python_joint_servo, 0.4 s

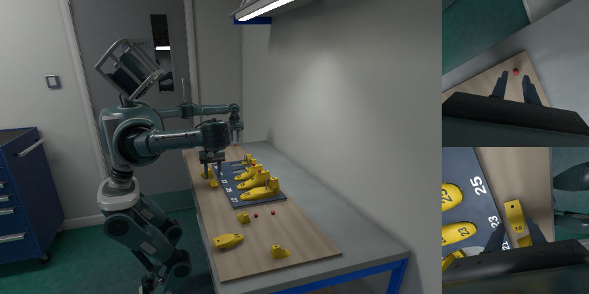R joints 106 44 -112 128 -87 74 -1, 343 -145 64, 1 1 -100, -99 12 -1, 46. L joints 85 27 -83 40 -96 89 -122, 631 302 55, 0 0 -100, 70 -71 0, 31. Torso joints 366. Base. Camera 69 -1115 579, 29 89 -35, 95 -32 -4
right.servo_j([1.853, 0.763, -1.950, 2.233, -1.526, 1.296, -0.024])
right.gripper.move(0.046)
left.servo_j([1.481, 0.469, -1.449, 0.701, -1.681, 1.561, -2.136])
left.gripper.move(0.031)
torso.move(0.366)
base.move(0.000, 0.000, 0.000)

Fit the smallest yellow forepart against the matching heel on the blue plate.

right.servo_j([1.836, 0.766, -1.962, 2.234, -1.547, 1.287, -0.025])
